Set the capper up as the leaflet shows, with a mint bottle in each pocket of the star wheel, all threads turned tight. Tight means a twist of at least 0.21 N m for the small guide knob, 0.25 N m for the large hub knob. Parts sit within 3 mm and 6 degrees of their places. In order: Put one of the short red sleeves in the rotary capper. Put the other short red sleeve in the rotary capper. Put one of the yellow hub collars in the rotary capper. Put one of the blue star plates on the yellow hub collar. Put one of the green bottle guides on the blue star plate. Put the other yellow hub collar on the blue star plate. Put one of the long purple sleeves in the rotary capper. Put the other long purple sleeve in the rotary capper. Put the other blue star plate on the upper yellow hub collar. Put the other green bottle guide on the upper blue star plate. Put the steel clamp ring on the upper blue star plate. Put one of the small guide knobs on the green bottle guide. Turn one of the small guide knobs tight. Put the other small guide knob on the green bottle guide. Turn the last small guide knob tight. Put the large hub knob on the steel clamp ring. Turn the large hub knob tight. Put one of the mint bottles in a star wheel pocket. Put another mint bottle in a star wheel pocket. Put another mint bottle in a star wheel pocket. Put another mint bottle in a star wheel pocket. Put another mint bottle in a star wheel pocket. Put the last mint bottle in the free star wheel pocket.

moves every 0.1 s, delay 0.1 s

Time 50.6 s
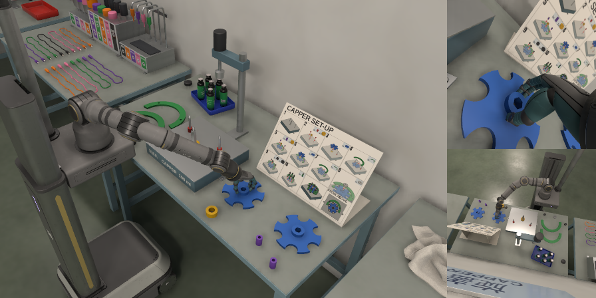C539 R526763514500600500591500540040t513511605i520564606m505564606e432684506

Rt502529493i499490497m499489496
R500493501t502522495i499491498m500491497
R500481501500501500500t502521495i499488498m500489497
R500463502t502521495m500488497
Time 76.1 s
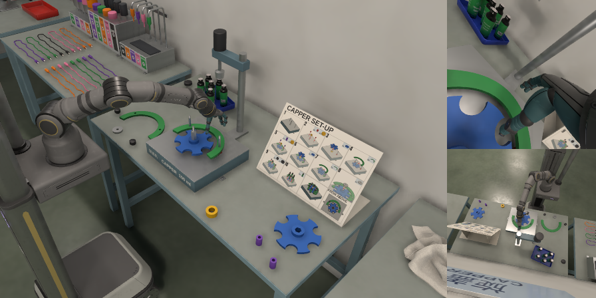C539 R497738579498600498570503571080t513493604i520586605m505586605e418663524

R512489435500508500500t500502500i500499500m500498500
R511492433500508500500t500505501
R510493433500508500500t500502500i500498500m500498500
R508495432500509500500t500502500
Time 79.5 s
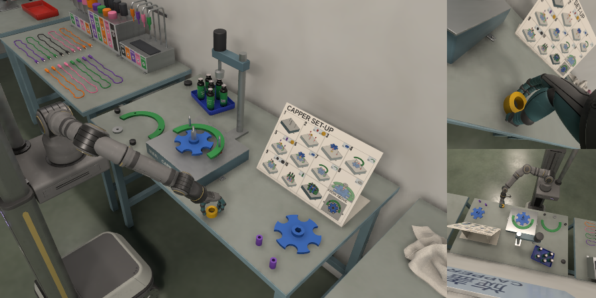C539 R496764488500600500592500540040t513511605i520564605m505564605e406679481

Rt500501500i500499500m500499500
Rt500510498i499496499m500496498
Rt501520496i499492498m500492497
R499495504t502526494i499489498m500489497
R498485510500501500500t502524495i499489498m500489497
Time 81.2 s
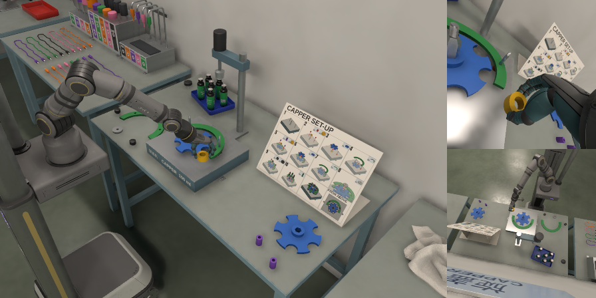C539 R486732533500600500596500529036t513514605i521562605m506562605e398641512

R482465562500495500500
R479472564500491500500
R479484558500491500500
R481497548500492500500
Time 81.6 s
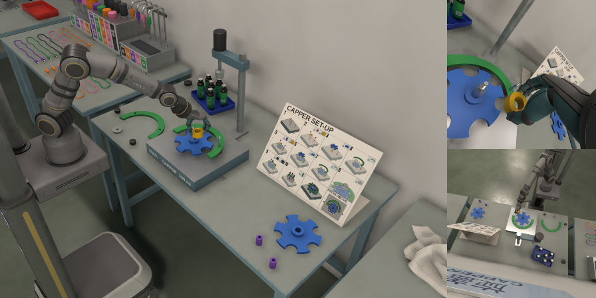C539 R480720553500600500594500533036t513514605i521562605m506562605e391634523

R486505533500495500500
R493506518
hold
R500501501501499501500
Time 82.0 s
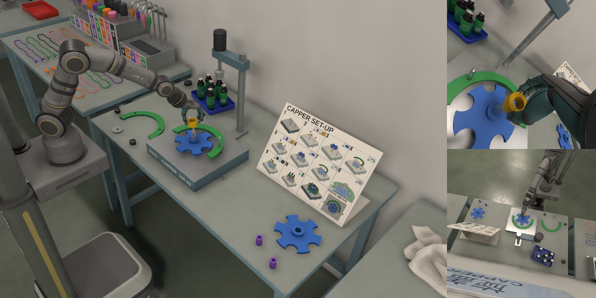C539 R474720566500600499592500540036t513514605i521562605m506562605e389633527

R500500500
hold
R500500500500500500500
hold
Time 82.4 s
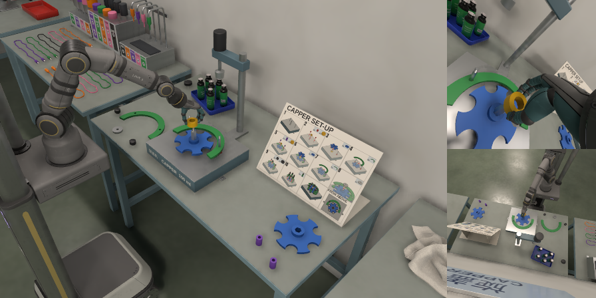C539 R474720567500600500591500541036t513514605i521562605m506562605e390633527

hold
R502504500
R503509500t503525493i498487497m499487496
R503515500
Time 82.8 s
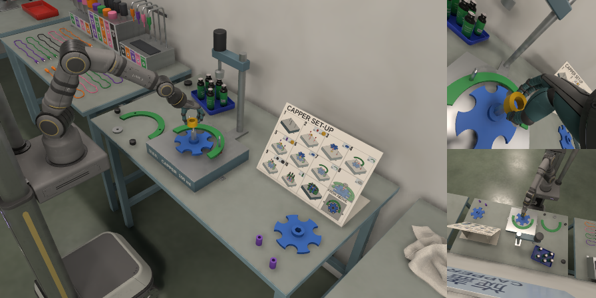C539 R474720567500600500591500541036t513514605i521562605m506562605e390633527

R502519500
R501520500
R500519500
R500519500
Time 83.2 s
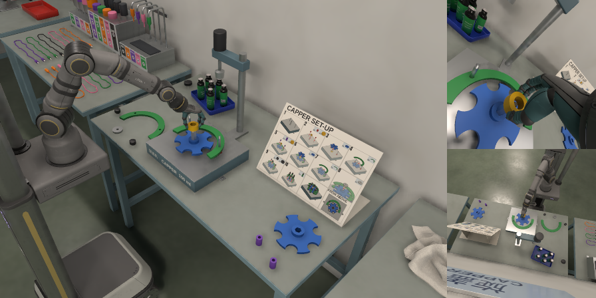C539 R475726567500600500591500541036t514514604i521562605m505562605e393635528

R500521501
R501525500
R500527500t501519496i498490498m500491497
R500521499t500506499i499497499m500497499
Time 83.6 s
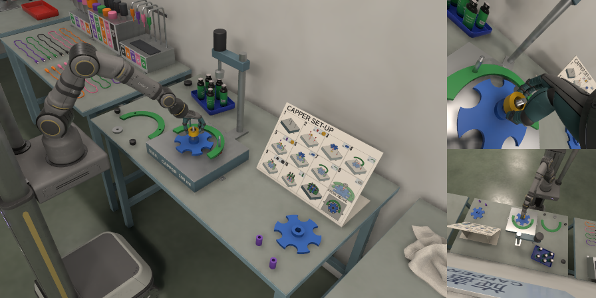C539 R475733567500600500591500541036t514514604i521562605m505562605e396637529

R500512500t500499500i500501500m500501500
Rt500499500m500501500
Rt500499500i500502500m500502500
Rt500499500i500502500m500502500
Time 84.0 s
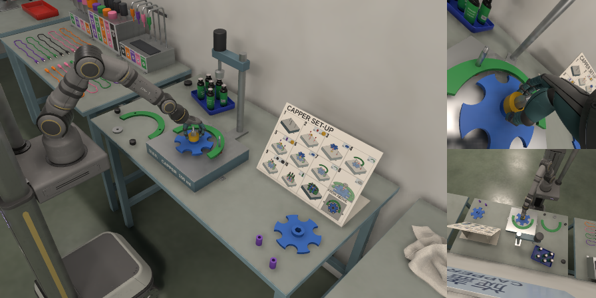C539 R475738567500600500591500541039t514511604i520563605m505563605e399639530

R500500500500501500500t500496500i500506500m500506500
Rt499495500i500507500m500506500
Rt499497500i500505500
hold
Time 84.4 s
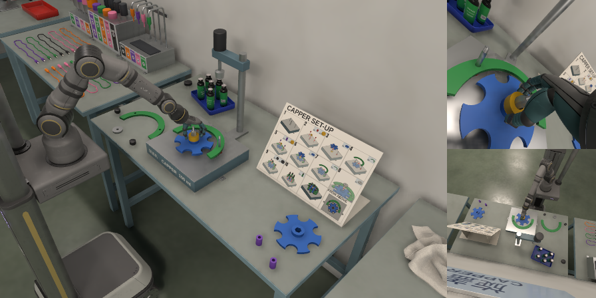C539 R475738567500600500592500540050t514507604i520570605m505570605e398639531

R501494500m500501500
R501483500
R501471497t499501500
R501462492500502500500
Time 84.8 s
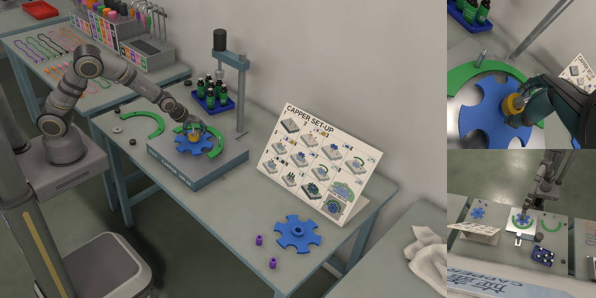C539 R475736567500600500592500540051t513507604i520571605m505571605e398639530

R502468478500505500500t500504500i499498500m500499500
R504484460500511500500t500502500i500499500
R506503444500515500500t500502500i500499500
R507515434500518500500t500506500i500497500m500497500
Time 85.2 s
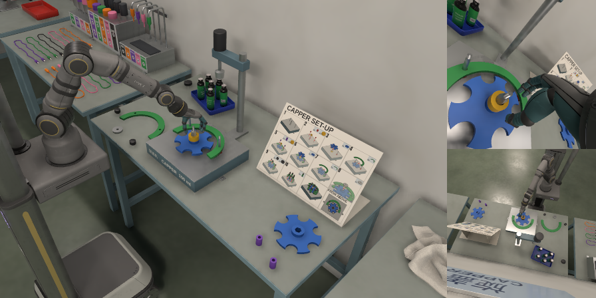C539 R476727559500600500594500533048t513509604i520570605m505570605e392635527

R508519432500518500500t500501500i500499500m500499500
R507521432500518500500t500506500i500496500m500497500
R507521432500518500500t499500500i500498500
R507521432500519500500t500503500
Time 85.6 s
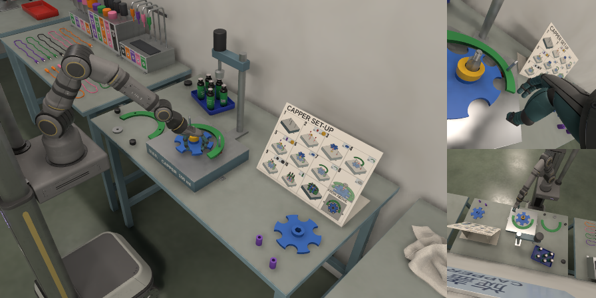C539 R479733537500600501599500513041t513514604i520567605m505568605e393635523

R507521432499519500500t500508499i500496500m500496499
R507521432499518500500t500501500i500499500m500499500
R507521432499517500500t500505500i500496500m500497500
R508520432500517500500t500497500i500499500m500499500
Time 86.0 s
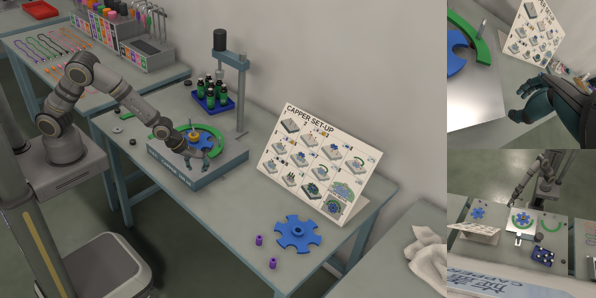C539 R481740514500600500600500492035t513517604i520564605m505565605e397639518

R507519438500516500500t500498500m500498500
R506516446500514500500
R504512461499510500500
R502507478
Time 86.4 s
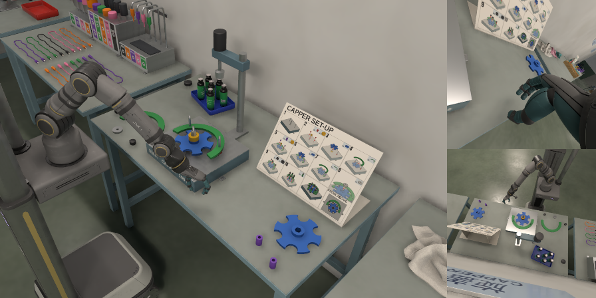C539 R483745496500600501597500477035t513516604i520563605m505563605e402644512

hold
hold
hold
hold
hold
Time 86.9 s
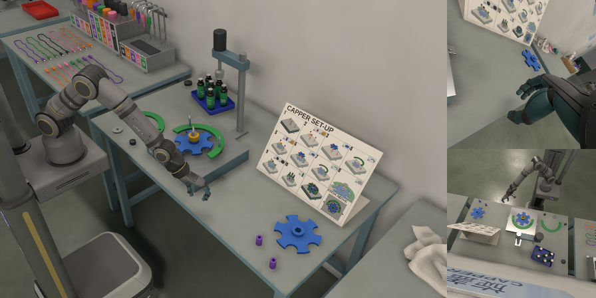C539 R484747491500600500596500472035t513516604i520563605m505563605e404646511

B501497500
B503489500
B506476501
B509462501
B512451501
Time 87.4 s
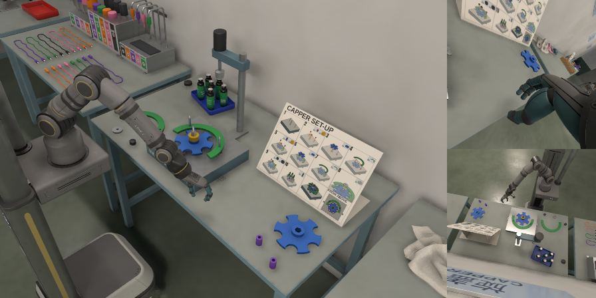C539 R487747489500600500596500472035t513516604i520563605m505563605e407646509

B514443501
B515437502
B515433502
B515433501
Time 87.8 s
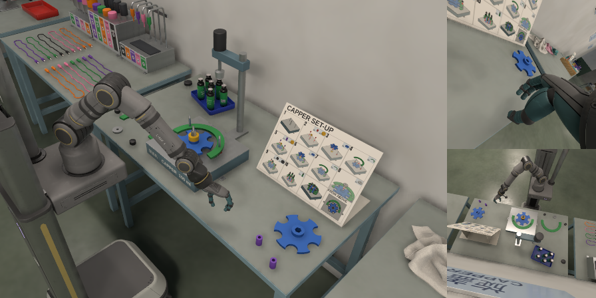C539 R506747477500600500596500472035t513516604i520563605m505563605e426646497

B515437501
B514443501
B512451502
B509461501
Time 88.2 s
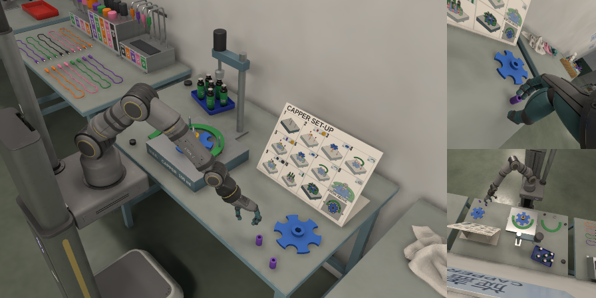C539 R529747463500600500596500473035t513516604i520563605m505563605e449646483

B506473501
B503487500
hold
hold
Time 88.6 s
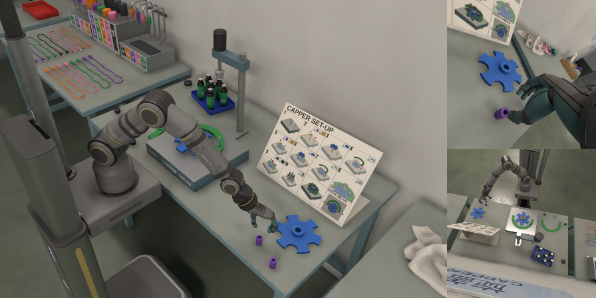C539 R540747456500600500596500473035t513516604i520563605m505563605e459646476

hold
hold
hold
hold
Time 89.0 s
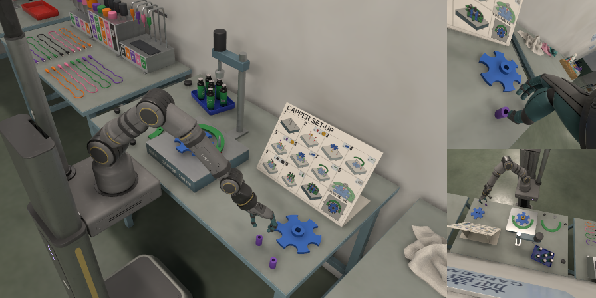C539 R539747457500600500596500473035t513516604i520563605m505563605e459646476

R498508499
R497517498
R496525497500501500500
R496528497t500502500i500498500m500498500
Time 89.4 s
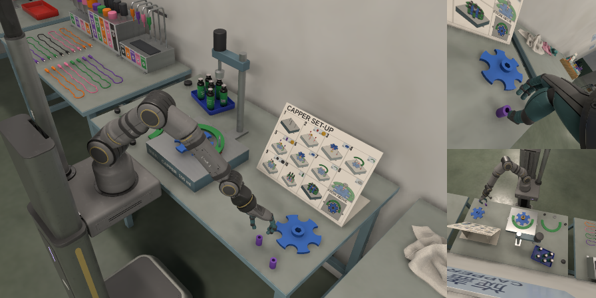C539 R539749456500600500596500473035t513516604i520563605m505563605e460647476

R498526498t500504500
R499522499t500501500
R500516500t500504500i500495500m500496500
R500510501t500504500m500496500
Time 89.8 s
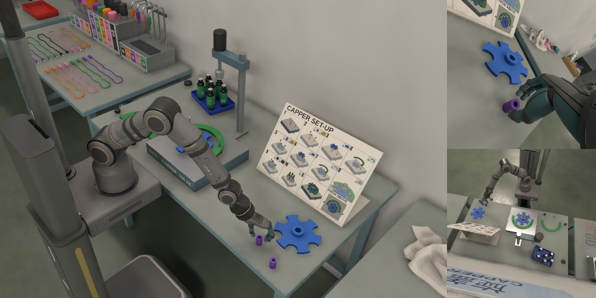C539 R538758455500600500596500472031t513518604i520561605m505561605e463651475

R500505501i500495500m500496500
Rt500504500i500495500m500496500
Rt500504500i500495500m500496500
R500500500t500504500i500495500m500496500
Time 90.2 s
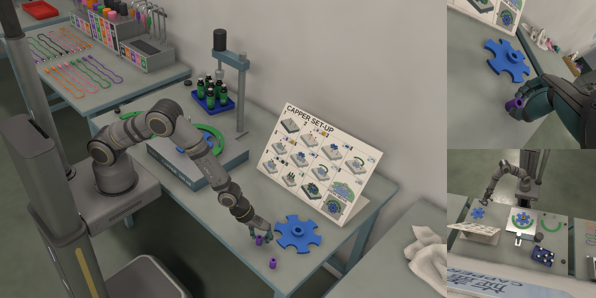C539 R538761456500600500596500472020t513522604i520555605m505556605e465653475

Rt500504500i500495500m500496500
Rt500499500i499500500m500495500
Rt500505499i499498499m500499499
Rt501512496i499495498m500497498
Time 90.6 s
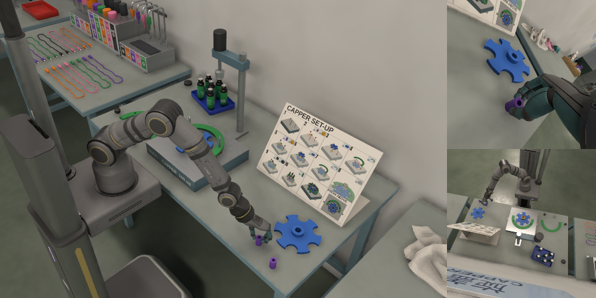C539 R538761455500600500596500472017t513522605i520552606m505552605e465653474

R499495504t501515496i499494498m500497498
R497487510500499500500t501513496m500496498
R493478523500497500500i499493498m500495498
R488474539500494500500m500494498
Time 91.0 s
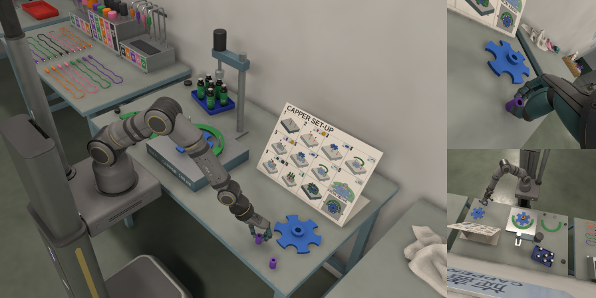C539 R537759457500600500596500473015t512525604i520552605m505553605e464652475

R484472553500492500500
R481472561500491500500t502512497
R480472564500490500500t502514496i499492497m499493497
R480473565500489500500t502516495i498491497m499492497
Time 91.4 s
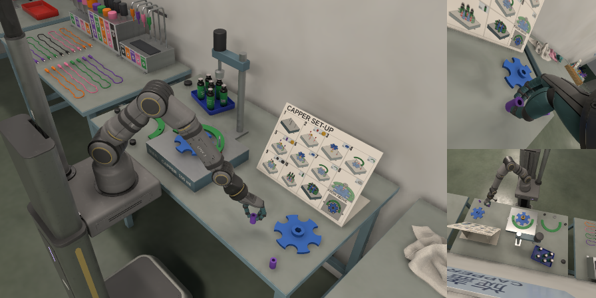C539 R532749473500600500598500481015t513525604i520552605m505553605e458643484

R480474565500487501500
R480474565500486501500m500493497
R480473564500486501500
R480472564500485500500
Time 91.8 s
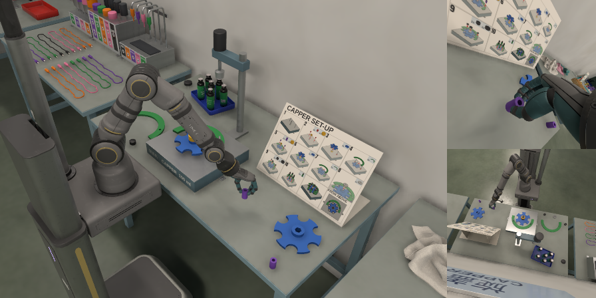C539 R525741495500600500600500495014t513525604i520552605m505552605e448636494

R480472564500484500500
R479472564501482500500
R479471564501481501500
R478471563500480501500
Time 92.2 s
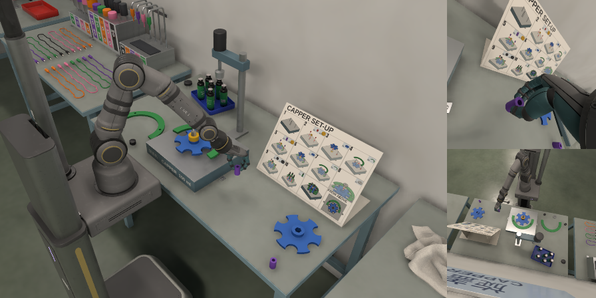C539 R519733513501600500599499511014t513525604i520552605m505552605e438631500

R476472563500479501500
R474474563500478500500
R471477562500477500500
R468481562500477500500
